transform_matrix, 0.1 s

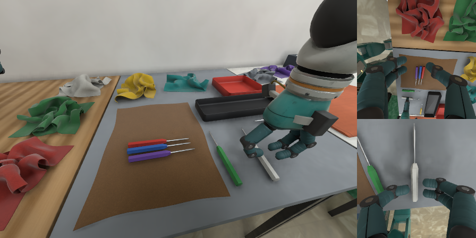R 319 -237 19, -1 0 -100, -9 -100 0, 24, tips 0 -22 129, 12 19 130, -12 19 130. L 370 171 210, -1 0 -100, 100 0 -1, 39, tips 0 29 145, 12 -28 146, -12 -28 146. Base. Head -12 38. Camera 193 -18 248, 77 -17 -61, -21 -98 0
right matrix: 0.996 -0.090 -0.007 0.319 -0.090 -0.996 0.001 -0.237 -0.007 -0.001 -1.000 0.019; gripper: 0.024; thumb: 0.000 -0.022 0.129; index: 0.012 0.019 0.130; middle: -0.012 0.019 0.130
left matrix: 0.003 1.000 -0.011 0.370 1.000 -0.003 -0.002 0.171 -0.002 -0.011 -1.000 0.210; gripper: 0.039; thumb: 0.000 0.029 0.145; index: 0.012 -0.028 0.146; middle: -0.012 -0.028 0.146
base: 0.000 0.000 0.000
head: -0.211 0.661

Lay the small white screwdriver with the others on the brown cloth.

right matrix: 0.995 -0.103 -0.006 0.319 -0.103 -0.995 0.001 -0.233 -0.007 -0.001 -1.000 0.019; gripper: 0.026; thumb: 0.000 -0.022 0.130; index: 0.012 0.021 0.131; middle: -0.012 0.021 0.131
left gripper: 0.040
